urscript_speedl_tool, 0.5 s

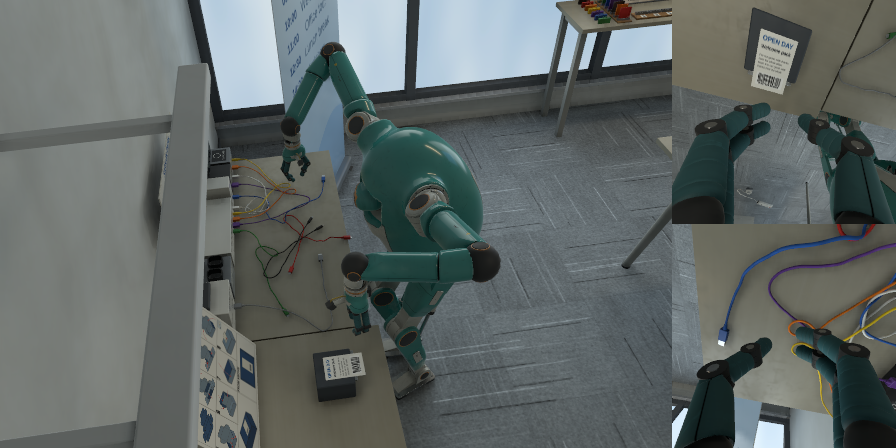R -224 1466 1835, 0 100 5, -90 3 -44, 26, tips 0 -22 146, 12 21 147, -12 21 147. L -10 1326 1011, -2 100 5, -36 -5 93, 30, tips 0 24 145, 12 -23 146, -12 -23 146. Base. Camera 2312, -3 69 73, 100 5 0

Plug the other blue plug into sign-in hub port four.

speedl(in_tool([0.000, 0.000, 0.000, 0.00, 0.00, 0.00]), a=5) # right
rq_move(203) # right
set_thumb([0.000, 0.000, 0.000]) # right
set_index([0.000, 0.000, 0.000]) # right
set_middle([0.000, 0.000, 0.000]) # right
speedl(in_tool([0.000, 0.000, 0.000, 0.00, 0.00, 0.00]), a=5) # left
rq_move(194) # left
set_thumb([0.000, 0.000, 0.000]) # left
set_index([0.000, 0.000, 0.000]) # left
set_middle([0.000, 0.000, 0.000]) # left
set_base([-0.017, 0.025, -0.463])
